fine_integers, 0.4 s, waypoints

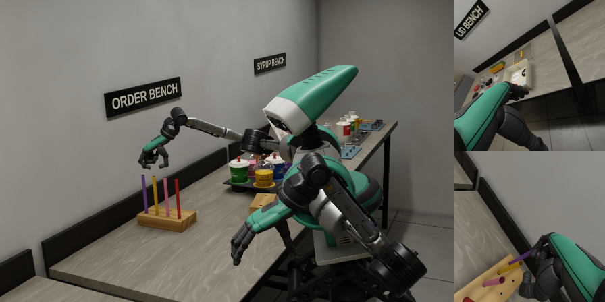R 648 -244 218, -1 0 -100, 100 8 -1, 17, tips 16 24 106, 17 69 108, 6 44 74, -10 40 66, -21 39 60. L 196 521 260, 0 0 -100, -100 0 0, 96, tips 15 12 123, 21 -106 124, 4 -106 125, -13 -107 122, -28 -104 102. Base. Camera 133 1493 751, 13 -96 -26, -99 -12 -5
64759,-24426,21811,-21265,-23005,97,1716,1647,2415,10605,1702,6880,10761,608,4382,7433,-964,4034,6623,-2140,3918,5963,19636,52145,25960,22209,-22207,2,9600,1506,1200,12309,2111,-10566,12423,396,-10620,12530,-1256,-10690,12154,-2812,-10442,10219,0,0,0

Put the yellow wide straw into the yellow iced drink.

65425,-23564,21056,-21292,-23089,88,1750,1747,2415,10605,1702,6980,10761,633,4381,7415,-963,4035,6632,-2040,3918,5963,19600,52094,25986,22209,-22208,12,9600,1506,1200,12308,2111,-10566,12423,396,-10620,12530,-1256,-10690,12154,-2812,-10442,10219,11,-13,1
